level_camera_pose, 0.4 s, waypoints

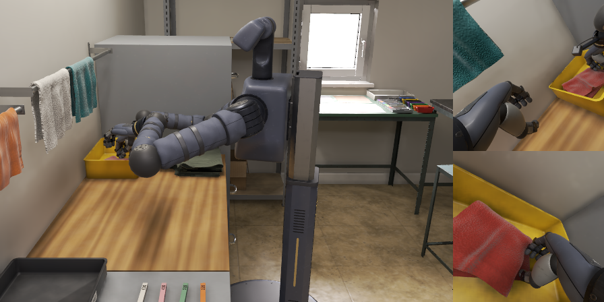R -456 704 1911, 0 100 0, -91 0 41, 33, tips 15 23 124, 21 71 125, 4 71 125, -13 72 122, -27 73 110. L -403 544 1578, -43 89 18, 81 46 -36, 40, tips 15 -19 124, 21 -74 125, 4 -74 125, -13 -74 122, -27 -77 110. Base. Camera 731, 0 33 94, 100 -1 0
R386676728500600500409500541033t500500500i500500500m500500500r500500500l500500500 L399636644457589518581546464040t500500500i500500500m500500500r500500500l500500500 B500500500

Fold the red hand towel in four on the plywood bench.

R386677728500600500409501541033i500499500l500499500 L399636645458589519581546464040i500501500 B500500499
